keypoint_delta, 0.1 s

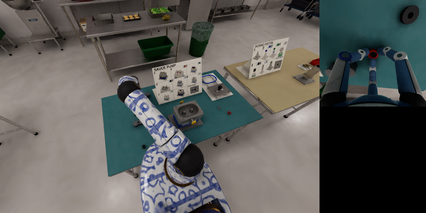R -178 792 593, 0 100 1, -100 0 0, 22, tips 0 -18 146, 17 10 146, -16 9 146. Base. Head -20 54. Camera 807, 0 81 58, 100 0 0

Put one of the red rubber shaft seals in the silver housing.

R500501500484500499514500499t500503499i496498499m504498498 B500500500
